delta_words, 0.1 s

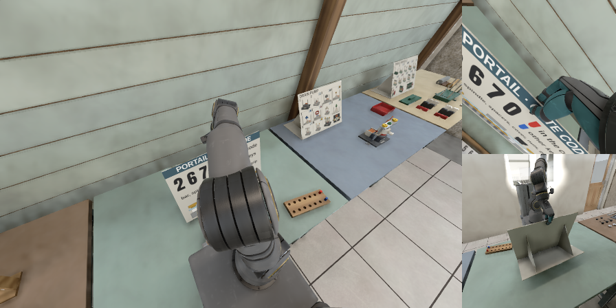R -57 465 437, 13 97 -21, -52 25 82, 0, tips 12 32 104, 16 42 105, 5 42 105. Base. Camera 763, 0 74 68, 100 0 0

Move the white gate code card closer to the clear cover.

R left 4 down 18 away 6 tipnear 1 tipright 1t503524488i501488494m499488492 B500500500
